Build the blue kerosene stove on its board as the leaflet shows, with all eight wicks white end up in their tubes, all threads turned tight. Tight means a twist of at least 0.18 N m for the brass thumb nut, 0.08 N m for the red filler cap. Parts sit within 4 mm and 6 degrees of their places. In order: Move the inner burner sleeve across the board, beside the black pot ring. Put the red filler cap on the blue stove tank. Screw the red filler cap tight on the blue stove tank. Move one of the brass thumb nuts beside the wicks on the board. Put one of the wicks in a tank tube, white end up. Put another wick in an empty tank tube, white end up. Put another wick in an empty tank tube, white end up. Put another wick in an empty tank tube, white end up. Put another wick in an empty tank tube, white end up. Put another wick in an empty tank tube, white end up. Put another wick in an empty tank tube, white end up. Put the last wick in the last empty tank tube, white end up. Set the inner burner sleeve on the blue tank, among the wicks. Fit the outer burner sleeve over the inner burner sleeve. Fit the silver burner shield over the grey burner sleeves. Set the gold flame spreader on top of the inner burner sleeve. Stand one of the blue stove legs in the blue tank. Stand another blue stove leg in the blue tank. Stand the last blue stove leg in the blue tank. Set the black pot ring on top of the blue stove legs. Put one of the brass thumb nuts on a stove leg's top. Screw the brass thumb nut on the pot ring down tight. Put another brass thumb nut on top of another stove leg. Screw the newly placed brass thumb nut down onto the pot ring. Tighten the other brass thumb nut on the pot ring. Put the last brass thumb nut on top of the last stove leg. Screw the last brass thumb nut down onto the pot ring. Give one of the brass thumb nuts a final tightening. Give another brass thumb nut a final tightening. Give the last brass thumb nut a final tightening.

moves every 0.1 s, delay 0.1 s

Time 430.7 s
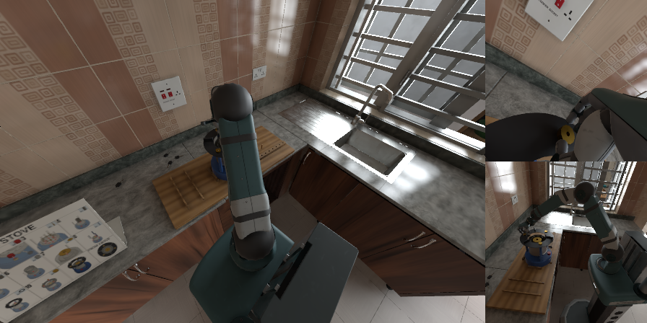C550 R462651436499600504476496597018t516524607i517569607m506544574e491553335 E452550

R498500491500499500500
R507500476t500502499
R511499482500501500500
R511499498500502500500t499500499
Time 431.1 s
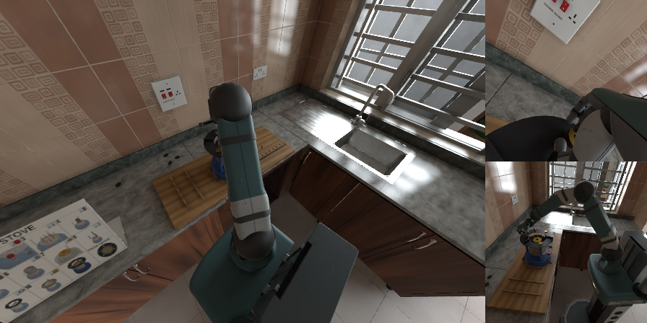C550 R461652432499600504475496597017t518524607i517570607m506544574e491551331 E452550

R513501506499503500500t499500500
R517501503499503500500i499497499
R516500496500503500500
R512500494i500495499
